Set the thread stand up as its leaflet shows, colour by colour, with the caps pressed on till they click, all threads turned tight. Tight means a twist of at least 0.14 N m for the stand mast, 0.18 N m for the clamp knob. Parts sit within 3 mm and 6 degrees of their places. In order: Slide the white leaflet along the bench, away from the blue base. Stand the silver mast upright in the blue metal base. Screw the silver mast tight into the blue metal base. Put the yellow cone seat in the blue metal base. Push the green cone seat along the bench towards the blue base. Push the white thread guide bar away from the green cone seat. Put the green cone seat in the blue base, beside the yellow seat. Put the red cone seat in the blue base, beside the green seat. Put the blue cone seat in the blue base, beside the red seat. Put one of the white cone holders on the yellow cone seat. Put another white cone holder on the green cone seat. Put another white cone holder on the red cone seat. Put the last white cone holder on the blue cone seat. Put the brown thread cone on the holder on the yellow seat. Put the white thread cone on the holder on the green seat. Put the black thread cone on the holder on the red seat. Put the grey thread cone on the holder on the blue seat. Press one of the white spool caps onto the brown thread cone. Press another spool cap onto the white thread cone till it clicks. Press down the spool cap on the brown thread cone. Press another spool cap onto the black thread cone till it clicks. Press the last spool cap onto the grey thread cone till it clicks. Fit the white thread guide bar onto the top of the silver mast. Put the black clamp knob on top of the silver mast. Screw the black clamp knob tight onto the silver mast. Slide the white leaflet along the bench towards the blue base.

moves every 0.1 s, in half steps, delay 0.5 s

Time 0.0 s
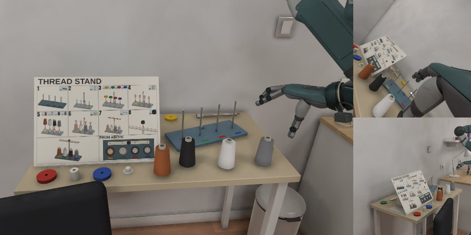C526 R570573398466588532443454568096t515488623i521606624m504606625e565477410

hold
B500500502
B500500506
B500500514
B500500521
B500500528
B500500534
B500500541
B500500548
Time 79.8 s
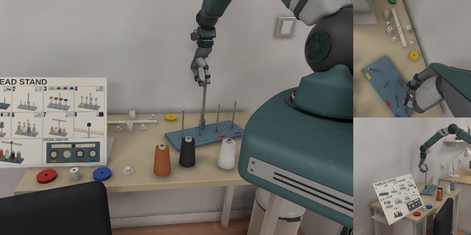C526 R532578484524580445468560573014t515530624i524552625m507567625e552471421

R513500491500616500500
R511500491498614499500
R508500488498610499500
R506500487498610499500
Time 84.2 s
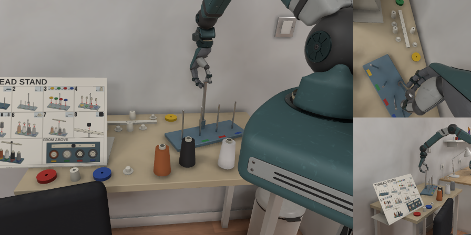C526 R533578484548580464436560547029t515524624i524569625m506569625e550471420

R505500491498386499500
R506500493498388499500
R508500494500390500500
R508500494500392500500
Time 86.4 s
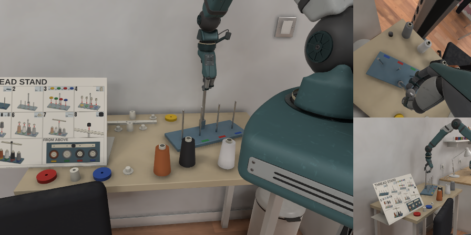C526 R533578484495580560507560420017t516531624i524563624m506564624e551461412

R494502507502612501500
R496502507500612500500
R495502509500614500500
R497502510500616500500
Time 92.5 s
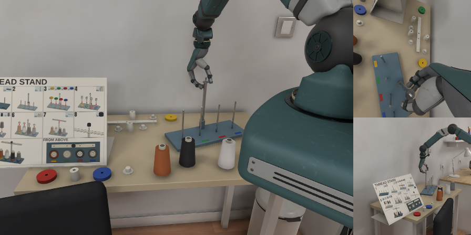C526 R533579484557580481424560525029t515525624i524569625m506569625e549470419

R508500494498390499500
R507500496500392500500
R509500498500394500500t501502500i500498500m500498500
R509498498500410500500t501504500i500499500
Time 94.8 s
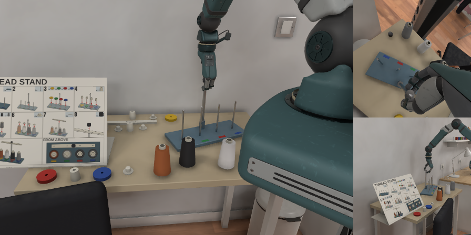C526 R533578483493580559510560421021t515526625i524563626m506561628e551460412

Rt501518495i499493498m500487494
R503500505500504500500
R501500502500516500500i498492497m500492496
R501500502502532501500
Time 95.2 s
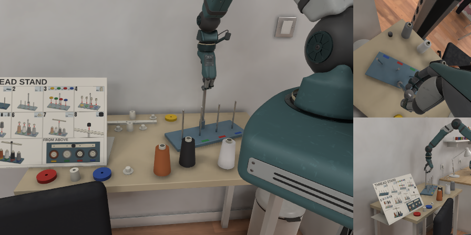C526 R533578483493580559510560420019t516527624i524561625m506560628e551461412

R499500504502548501500
R499500504502558501500
R499500504500562500500
R499500504500564500500
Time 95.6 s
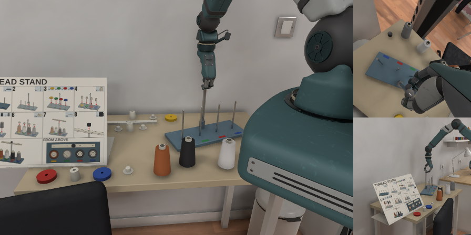C526 R533578483495580559507559420015t516529624i524561625m506557626e551461412

R499500504502566501500
R499500504502566501500
R499500504502564501500
R499500504500566500500
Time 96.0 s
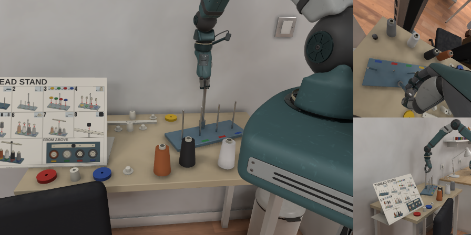C526 R533578484517580557478560423015t516530624i524561625m506557626e549462413

R501500504500566500500
R501500504500568500500
R501500504502568501500i498490497m500492497
R501500504502568501500
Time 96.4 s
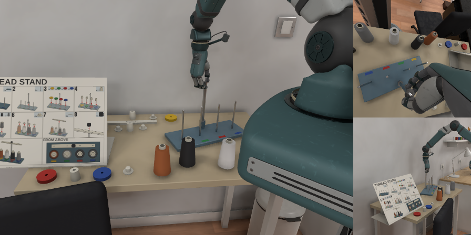C526 R533578484541580544447560440015t516530624i524562625m506557626e548465415

R503502505500568500500
R503502505500564500500
R503502503500552500500
R504500501500536500500t502509497i499494498m500496498
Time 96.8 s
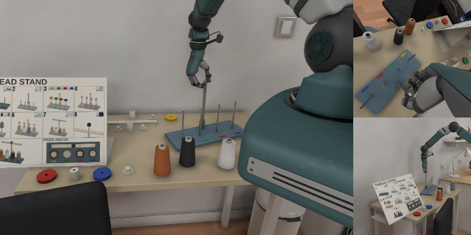C526 R533578484556580521426560471015t516530624i524562625m506557626e548468417

R502502501500520500500t502501500i499499500m500499500
Rt502498500i499502500m500502500
Rt502496500i500504500m500505500
Rt502492500i500509500m500513500
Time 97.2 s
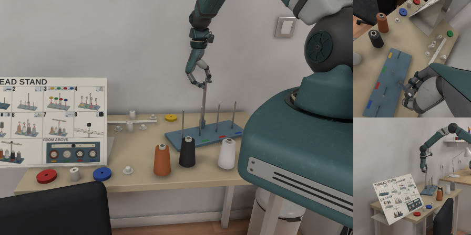C526 R533578484560580496420560505014t513530624i525561625m506556626e548470419

Rt501489500i500512500m500518499
Rt500494500i499509500m500518499
R500498500t500499500i499503500m500507500
Rm500500501
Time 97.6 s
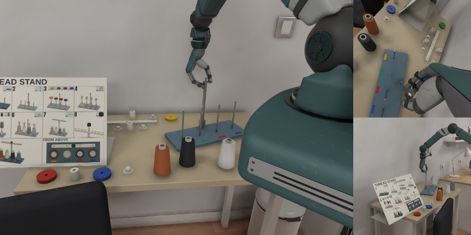C526 R533578484560580491421560512018t514528624i525563625m506558625e549470419

Rm500496500
hold
hold
R500500500500504500500
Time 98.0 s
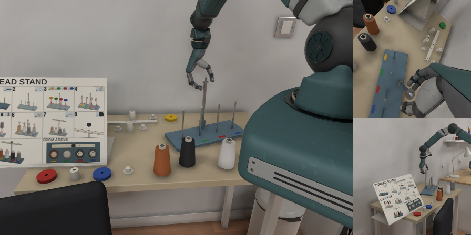C526 R533579484560580491421560512041t515519624i524574625m506577625e549470419

R500500500502518501500
R501500502508534502500
R503498503517550507500
R503496503527560514500
R504494501536564521500
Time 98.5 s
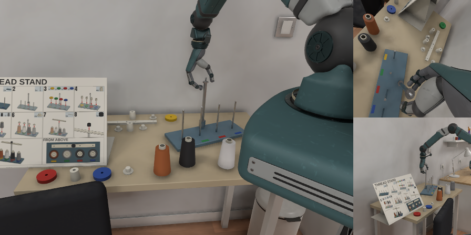C526 R533578484560580491421560512037t515521624i524573625m506573625e549470419

R504492499540560526500
R503490497544548528500
R504490495545534526500
R502490492542516521500
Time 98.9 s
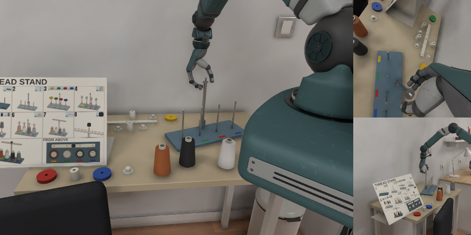C526 R533578484553583482426556537037t515521624i524573625m506573625e551466417

R502492492538504513500
R500496494529500508500t500505500i500497500m500498500
R501498496517500505500t500500501i500499500m501500500
R500498500508500502500t500506499i500497499m500497499
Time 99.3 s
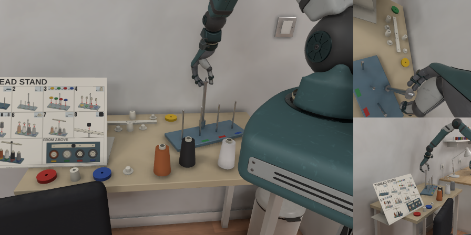C526 R533577484531595491441527576037t515521624i524573625m506573625e555456409

R500500500t500501500i500499500m500500501
Rt500507499i500497500m500497500
Rt500499500i500501500m500501500
Ri500500501m500499500
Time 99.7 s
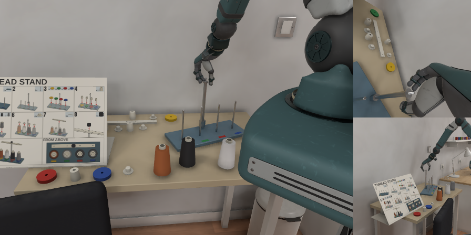C526 R533576483522597512443502582034t515523624i524572625m506572625e556453405

hold
hold
R499500498i500499499
Rt500503500i500492499m500495500
Ri500493499
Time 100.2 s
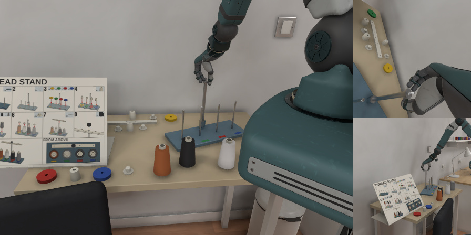C526 R533576484521597514443501582029t515526624i524570625m506570625e556453405

Ri500495500m500495500
Rt500503500i500496500m500495500
Ri500501500m500495500
Rt500503501m500495500
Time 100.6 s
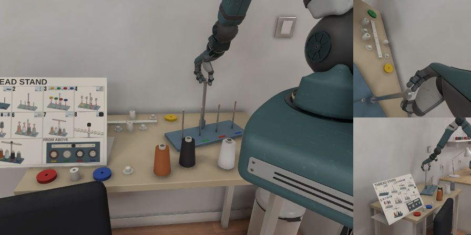C526 R533576483521597514443501582029t515525624i524568625m506569625e556453405

Rt500503501m500500499
Rt500504500m500501499
Rt500503499i500499500m500497499
Rt501511497i499495499m500492498
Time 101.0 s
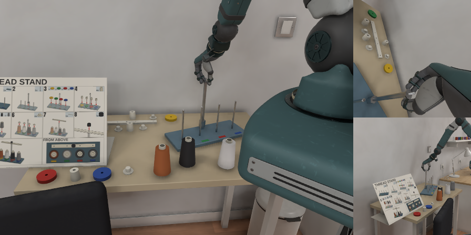C526 R533576483521597514443501582020t515528624i524563625m506563625e556453405

Rt501514495i499493498m499489497
Rt501517495i499492498m499489496
Rt502520493i499491497m499488495
R500500500499506504500t502522492m500488494
R502500501495514509500t502523492i498490497m500487494
R501498502492520514500t503524491i498490497m499486494
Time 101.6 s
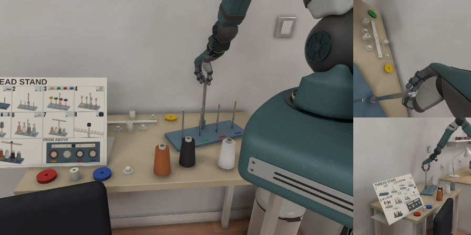C526 R533576483521597514443501582015t515532624i524563625m506561626e556453405

R501498502491526516500t504527489i498488496m499484493
R504500501491528518500t505530487i498487495m499483492
R504500501492528519500t506532486
R504500501492528519500i497487495m499483492
R504498501494530519500t508531486
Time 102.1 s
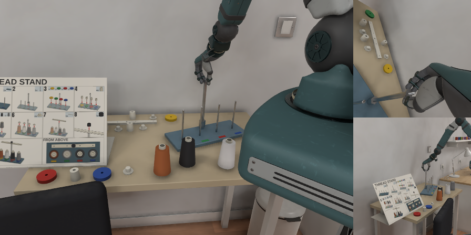C526 R533576483518598511448500585014t514532624i524562625m507561625e556453405

R504500501494530519500
R504500501496530520500
R504500501496530520500t511531486i497486495
R504500501498528520500
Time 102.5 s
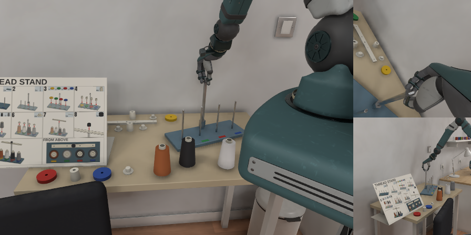C526 R533576483507600503465500594013t512533624i525561625m506560625e557453405

R502500499498528520500
R502500499499526518500
R500500500499520516500t513529487i497484494
R498498499501514511500
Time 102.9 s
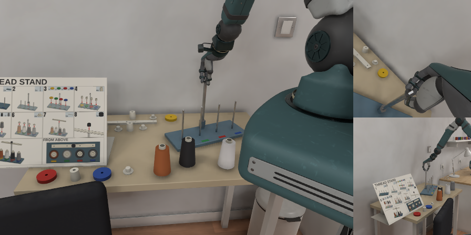C526 R533576483493600499485500599012t510534623i524561625m505560625e558453406

hold
R498498501t509518494i498490497m500491496
Rt502503499i499498499m500498499
Rt500498500i500502500m500502500
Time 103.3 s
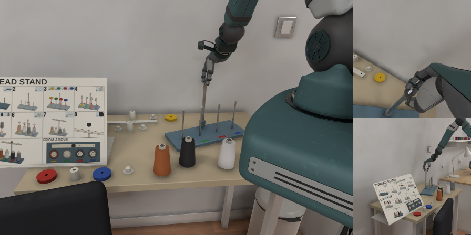C526 R533576483480598500503501600011t510535623i524562625m505559625e558453406

Rt500496500i500504500m500503500
Rt502492501i500508500m500508500
Rt504491501i499508500m501510500
R500500500t505493501i499503500m502508499
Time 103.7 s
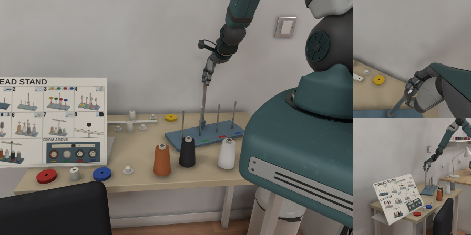C526 R533576483476597501507501600011t510535623i525563625m504559625e558453406

R502500501t504497501m502503500
Rm501500500
hold
Rm500499500
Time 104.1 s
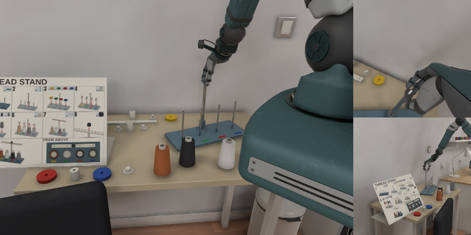C526 R533576483476597501507500600024t510528623i525569625m504566625e558453406

hold
hold
R497482503
R492464506500498500500t500494500i500505500m500506500
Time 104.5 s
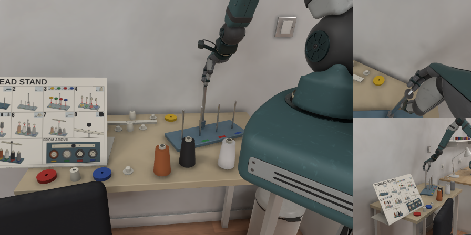C526 R533576483476597502507500600032t515524625i524570625m506570625e558453406

R481456515501492496500t500483500i500517500m500517500
R470470524502486494500t500482500i500518500m500518500
R456506537501480490500m500512500
R445544544502474486500
R442570548503470484500
R440582547505468483500
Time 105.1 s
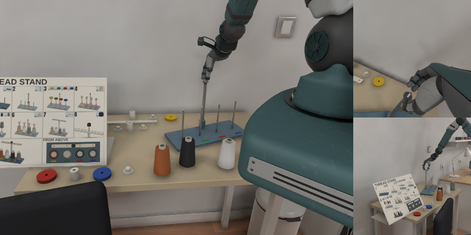C526 R532572484477597501506500600037t515521625i524573625m506573625e559451403

R443584544505468483500
R443586544505468483500
R443586544507468483500
R443588544507468483500
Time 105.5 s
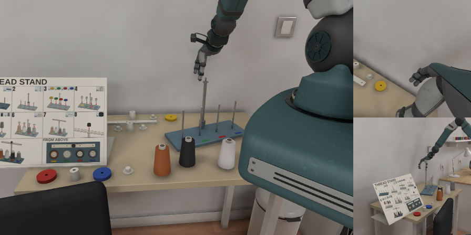C526 R523575492485599500491499600068t515505625i524589625m506588625e553459411

R443588544506472485500
R446588540505476489500
R457582531504484493500
R473574521504490495500
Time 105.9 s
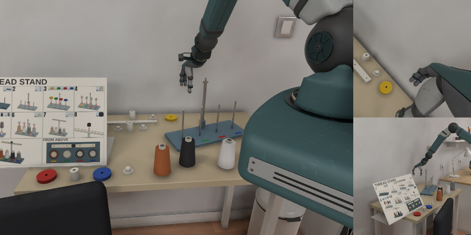C526 R512592501498600500468499595069t515505625i524589625m506589625e545476422

R485558510502494499500
R493540504
R498520501
hold
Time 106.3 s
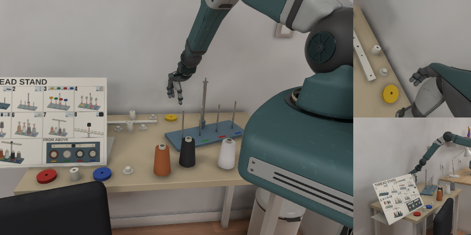C526 R502610510508600504451500587069t515505625i524589625m506589625e539496428

R500500500
R500500500
hold
hold
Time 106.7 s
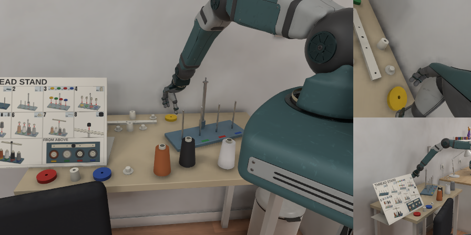C526 R499620512509599505448500586069t515505625i524589625m506589625e537506430

R500514500
R500528500
R500536500
R500534500t500504500i500495500m500495500
R501530498
R500522500i500495500m500495500
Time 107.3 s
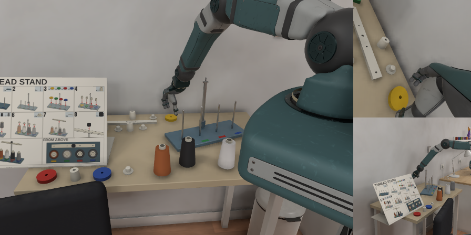C526 R499621512509599505448500586069t515505625i524589625m506589625e537507430

R500512500t500504500i500495500m500495500
Ri500495500m500495500
Rt500503500i500495500m500495500
Rt500504500i500495500m500495500
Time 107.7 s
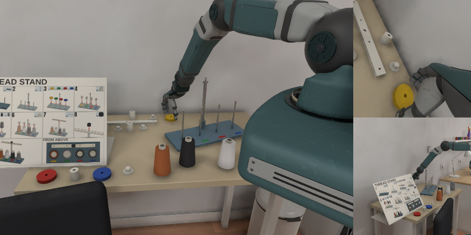C526 R499628512509599505448500586065t515506625i524586625m506586625e537513430

Rt500504500i500495500m500495500
Rt500499500i500495500m500500499
Ri500495500
Rt500500499i500499500m500499500
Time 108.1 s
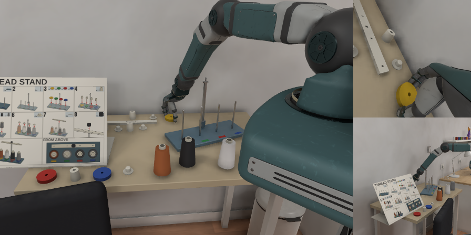C526 R499630513508599505448500586056t515510625i524582625m506580625e537514430

R501500498t501506500i500499500m500497500
R501482496t501510499i500497499m500495499
R502458492
R506428479500498500500t500509499i500496499m500495499
R509410461
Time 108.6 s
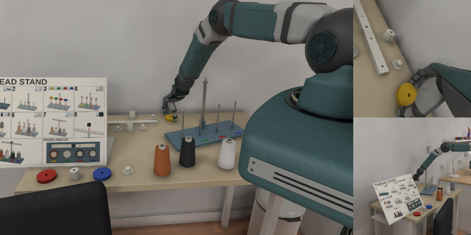C526 R499630513508599506448500586054t515509625i524577626m506579625e537514430

R511402447
R514402437498498499500i499496500m500495499
R515402434
R516402432498496499500
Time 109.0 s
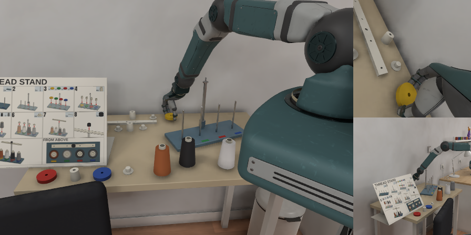C526 R499624511508599506448500586051t515512624i524578625m506577625e537505429

R516402432
R515404434498496499500
R515404434
R516404432498496499500
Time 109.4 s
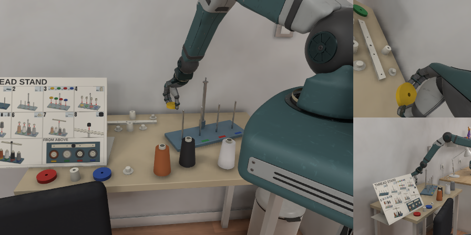C526 R502605500508599506447499585051t515512624i524577625m506577625e539482422

R516402432
R515402434498496499500
R515402434
R513406433498496499500
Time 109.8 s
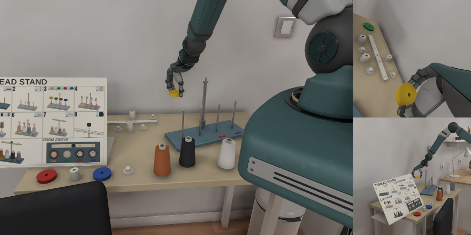C526 R505585487508599506445499584051t515512624i524577625m506577625e544462410

R512414439
R511426449498496499500
R509444463
R505462474
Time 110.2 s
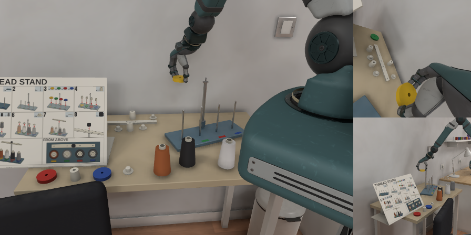C526 R508566473508599507443499582051t515512624i524577625m506577625e551446393

R501480488
hold
R500500500
hold
